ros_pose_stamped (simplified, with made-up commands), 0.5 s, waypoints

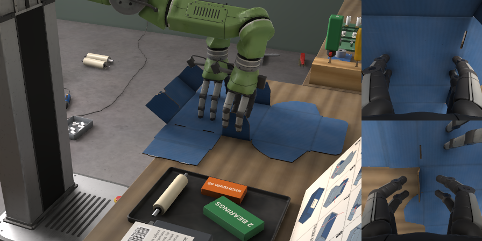R 637 -96 810, -12 4 -99, 1 100 4, 60, tips 18 -38 147, 18 37 146, -18 37 147, -18 -38 147. L 532 49 765, 1 1 -100, 2 100 1, 126, tips 18 72 147, 18 -75 146, -18 -76 145, -18 73 148. Base. Camera 933 -1233 1409, -33 82 -46, 93 38 1
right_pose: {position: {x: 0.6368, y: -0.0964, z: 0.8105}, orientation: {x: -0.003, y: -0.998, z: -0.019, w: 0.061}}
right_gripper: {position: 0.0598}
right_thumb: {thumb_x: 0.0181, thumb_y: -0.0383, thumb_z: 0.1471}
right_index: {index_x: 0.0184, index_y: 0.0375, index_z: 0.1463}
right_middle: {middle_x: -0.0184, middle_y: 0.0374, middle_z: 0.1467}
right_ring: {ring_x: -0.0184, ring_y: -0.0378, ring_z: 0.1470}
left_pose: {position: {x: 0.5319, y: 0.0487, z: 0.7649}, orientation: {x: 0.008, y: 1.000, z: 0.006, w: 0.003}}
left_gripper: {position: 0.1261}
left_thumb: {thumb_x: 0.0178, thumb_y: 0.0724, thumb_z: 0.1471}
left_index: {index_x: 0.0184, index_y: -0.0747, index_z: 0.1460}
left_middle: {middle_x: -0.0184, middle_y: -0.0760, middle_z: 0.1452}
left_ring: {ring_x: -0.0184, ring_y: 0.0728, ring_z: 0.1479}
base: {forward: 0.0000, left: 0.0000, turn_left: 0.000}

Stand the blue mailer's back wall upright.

right_pose: {position: {x: 0.6388, y: -0.0992, z: 0.8085}, orientation: {x: -0.001, y: -0.998, z: -0.010, w: 0.067}}
right_gripper: {position: 0.0595}
right_thumb: {thumb_x: 0.0180, thumb_y: -0.0377, thumb_z: 0.1461}
right_index: {index_x: 0.0184, index_y: 0.0378, index_z: 0.1463}
right_middle: {middle_x: -0.0184, middle_y: 0.0377, middle_z: 0.1467}
right_ring: {ring_x: -0.0184, ring_y: -0.0384, ring_z: 0.1470}
left_pose: {position: {x: 0.5291, y: 0.0497, z: 0.7520}, orientation: {x: 0.002, y: 1.000, z: 0.025, w: 0.003}}
left_gripper: {position: 0.1158}
left_thumb: {thumb_x: 0.0180, thumb_y: 0.0733, thumb_z: 0.1470}
left_index: {index_x: 0.0184, index_y: -0.0685, index_z: 0.1485}
left_middle: {middle_x: -0.0184, middle_y: -0.0728, middle_z: 0.1467}
left_ring: {ring_x: -0.0184, ring_y: 0.0738, ring_z: 0.1473}
base: {forward: 0.0000, left: -0.0003, turn_left: 0.000}
